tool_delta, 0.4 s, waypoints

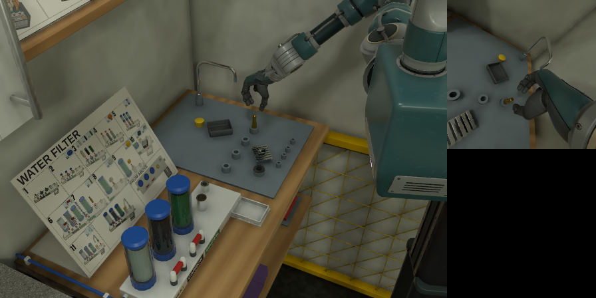R 88 844 1239, -1 100 -1, -70 0 71, 33, tips 15 23 124, 23 71 125, 6 71 125, -10 40 66, -22 39 60. Base. Camera 962, -1 64 77, 100 2 0

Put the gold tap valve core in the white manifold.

R501499504500500500499t500501500m500500500r500500500l500500500 B500500500
